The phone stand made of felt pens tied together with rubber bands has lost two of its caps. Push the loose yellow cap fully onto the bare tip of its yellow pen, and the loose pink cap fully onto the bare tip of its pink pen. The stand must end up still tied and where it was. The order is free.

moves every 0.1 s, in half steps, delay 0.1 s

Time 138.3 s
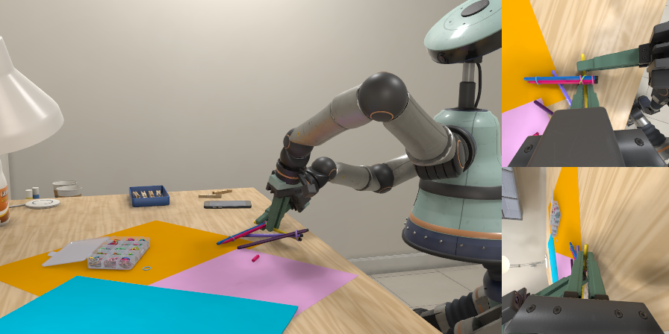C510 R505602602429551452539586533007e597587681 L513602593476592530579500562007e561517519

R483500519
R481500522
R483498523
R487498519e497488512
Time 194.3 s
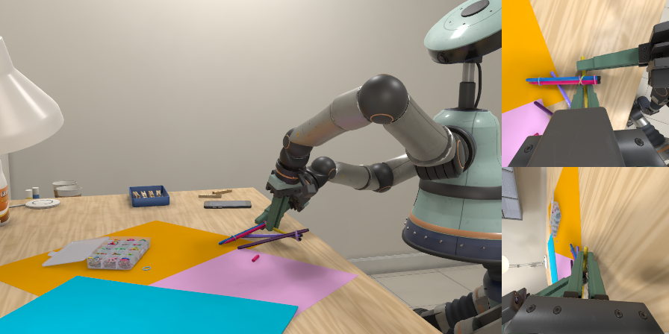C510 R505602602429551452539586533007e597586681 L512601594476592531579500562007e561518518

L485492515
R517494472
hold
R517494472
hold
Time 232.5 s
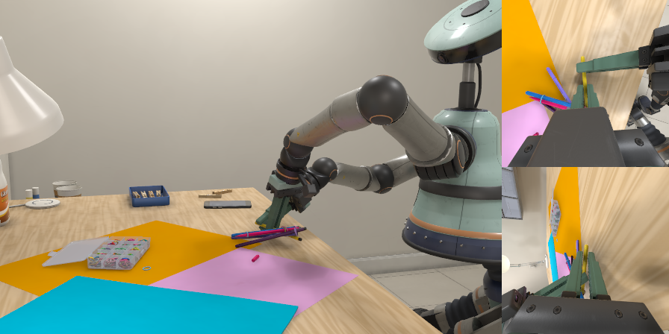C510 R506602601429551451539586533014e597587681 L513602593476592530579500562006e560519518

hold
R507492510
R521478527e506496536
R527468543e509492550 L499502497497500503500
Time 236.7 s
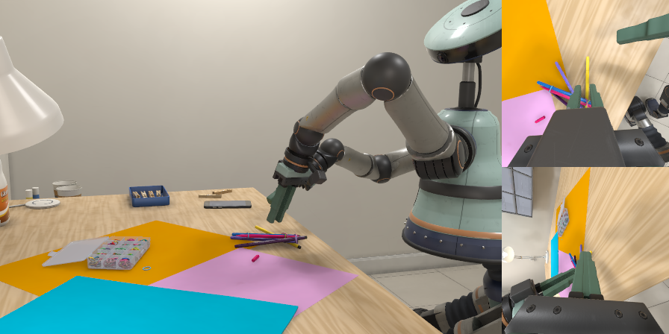C510 R512591617428548450528586544000e600583698 L514596592469593517570510571016e563508524

R500498491521482522500 L518492484496470483500
R499500488522482520500 L520494480498470484500
R497500488523482521500 L521496481498472484500
R498502484523482523500 L525498478498472484500e511488505
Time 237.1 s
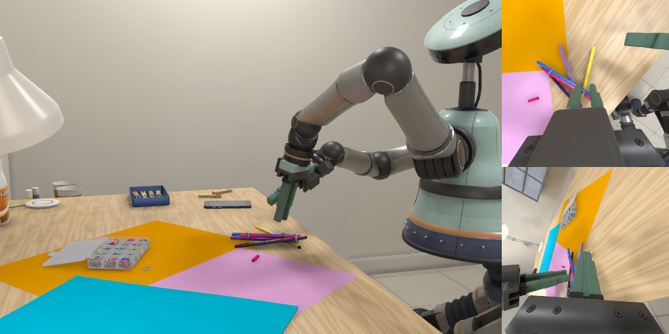C510 R512591615427545448507580560000e600580700 L518594588478597509553504585016e564506526

R498502484521482522500 L525498478498472486500e512490503
R497502481521482522500 L525498478498472486500e509494500
R495504481522482520500 L526502476498472484500
R496504479522482520500 L523504477498472484500
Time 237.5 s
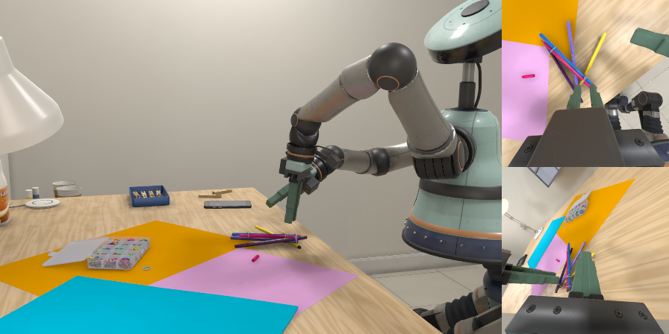C510 R511591611427542445485568572000e599577700 L523594583487599504534500594016e566504527

R496504479523482523500e489478495 L522506479496470483500
R496504479521482522500 L521506481496470483500
R497504477521482522500 L518508484498472484500
R495506476521482522500 L514512489498472484500
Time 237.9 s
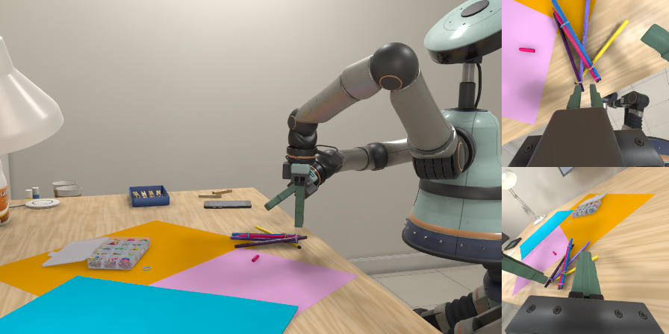C510 R510592606428539442464551578000e597573698 L528595579499600501512499599016e567504526

R495508476522482520500 L510514491498472486500
R493506475523482521500 L505512493497478488500
R493506475523482523500 L503508497500484491500e487510501
R493508475521482522500 L500504500500492496500e493508497
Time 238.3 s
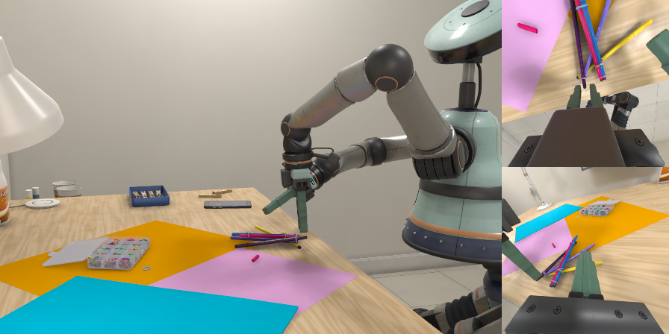C510 R509593601430537439447530579000e594569695 L530598577509600500494500600016e565504527

R493510475522482520500
R493508475522482520500
R492510474520484520500
R487516466513488515500e485484459
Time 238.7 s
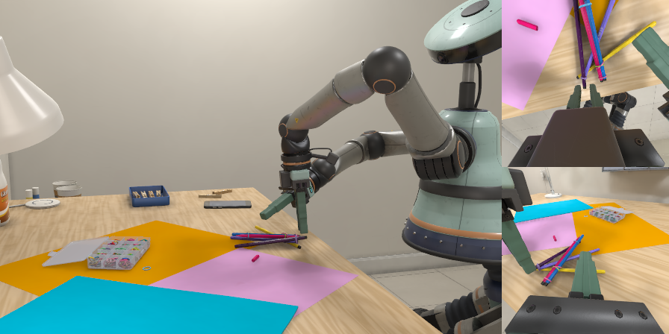C510 R507595596433536435433508574000e591563691 L530598577510599500492500600016e564505527

R480520456508494508500e488490449
R480518461
R483514473
R490508487 L500500500
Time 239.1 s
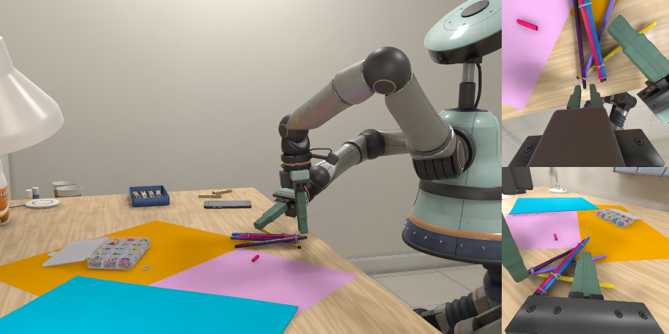C510 R503599588434536434430500571000e589561681 L530598577510599500492500600016e564506527

R495502496
hold
hold
hold
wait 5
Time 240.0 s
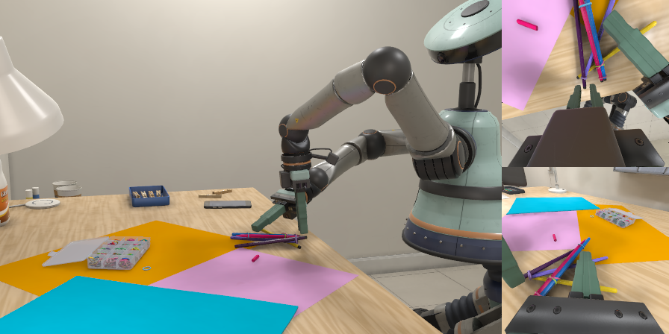C510 R502599587434536435430500571000e588561678 L530598577510599500492500600016e564506527

L501504498
L502510496
L502516496
L501516498
L498512499
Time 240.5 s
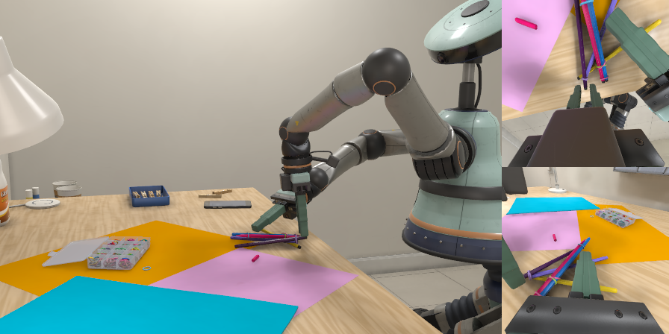C510 R502599587434536435430500571000e588561678 L530600576510599500492500600016e563506527

L498508499
L500506500
hold
hold
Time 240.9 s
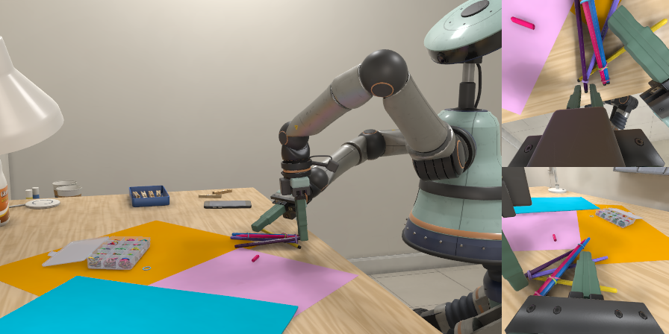C510 R502599587434536435430500571000e588561678 L530602576510599500492500600016e562507527

L499498502500500500484
hold
L500500500
hold
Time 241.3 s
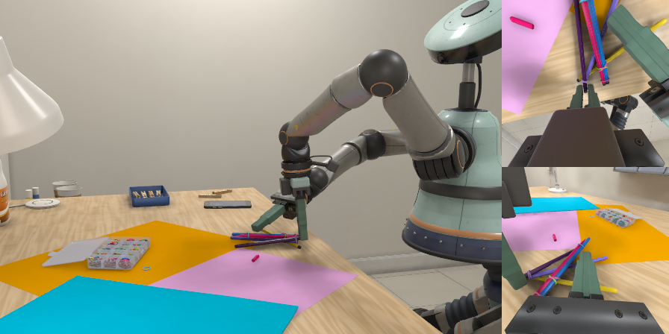C510 R502599587434536435430500571000e588561678 L530602577510599500492500600008e562507527

hold
hold
hold
hold
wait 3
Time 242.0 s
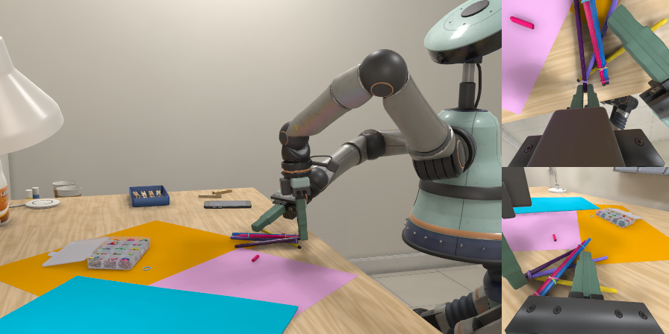C510 R502599587434536435430500571000e588561678 L530602576510599500492500600007e562507527

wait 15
R500502500
R497508497
R494514493
R496516494
R498514499
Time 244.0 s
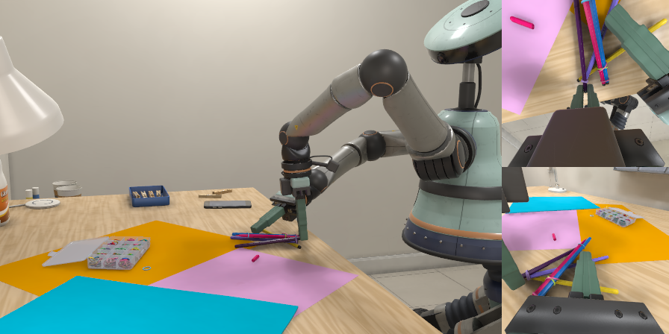C510 R502601586434536435430500571000e588562676 L530602576510599500492500600007e562507527

R500512500
R498510499
R500508500
R500510500
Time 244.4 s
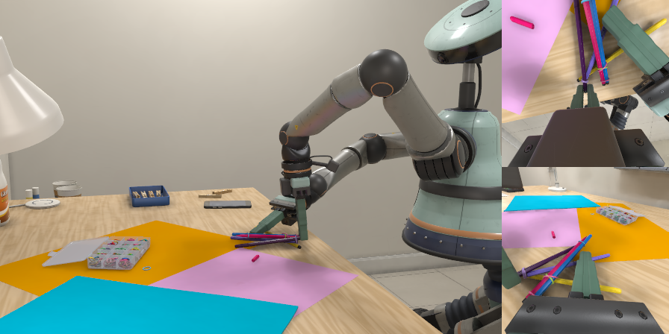C510 R501603586434536434430500571000e588564675 L530602576510599500492500600007e562507527

hold
hold
R501510503
hold
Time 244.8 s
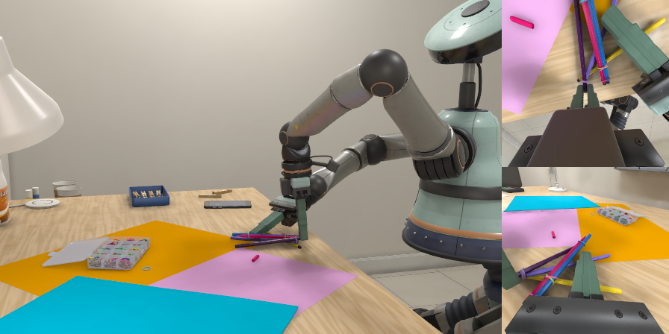C510 R501603585434535434430500571000e588564675 L530602576510599500492500600007e562507527

hold
hold
hold
hold
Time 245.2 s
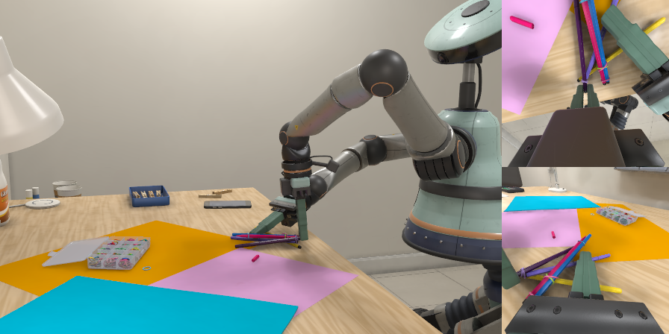C510 R501603586433535434430500571000e588565675 L530602576510599500492500600007e562507527

hold
hold
hold
hold
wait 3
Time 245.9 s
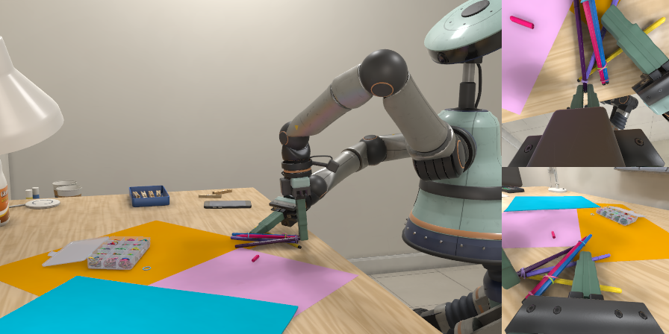C510 R501603586433535434430500571000e588565675 L530602576510599500492500600007e562507527

hold
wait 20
R501508503
R501506503 L498502499
R501504503
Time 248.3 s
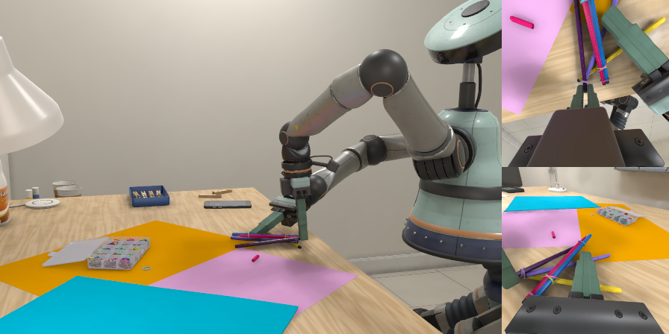C510 R501603586433535434430500571000e588565676 L530602576510599500492500600007e562507527

hold
hold
hold
hold
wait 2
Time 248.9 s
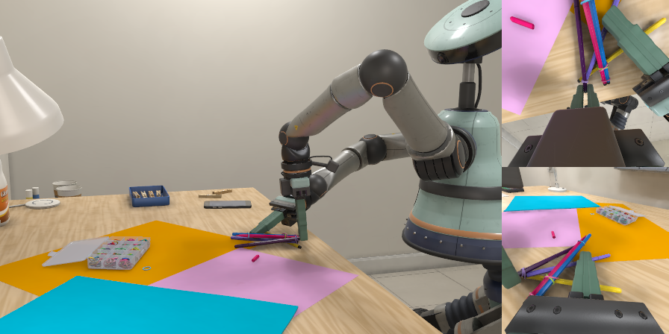C510 R501603586434535434430500571000e588564676 L530603576510599500492500600007e562507527

hold
hold
hold
hold
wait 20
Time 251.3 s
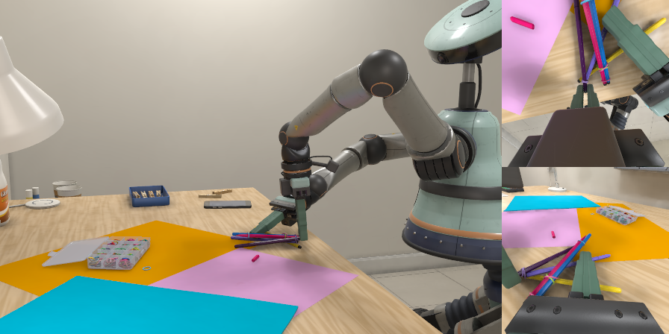C510 R501603586434536434430500571000e588564676 L530603576510599500492500600007e562507527

hold
L497502501
L495502502
R500504500 L492500503
L492500503
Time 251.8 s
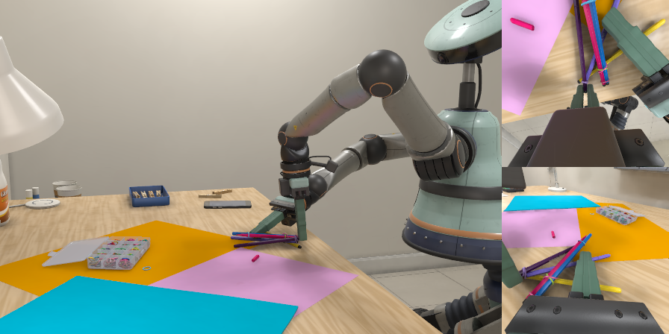C510 R501603586434536434430500571000e588564676 L530603577510599500492501600007e562507527

L492500503
L494498504
hold
hold
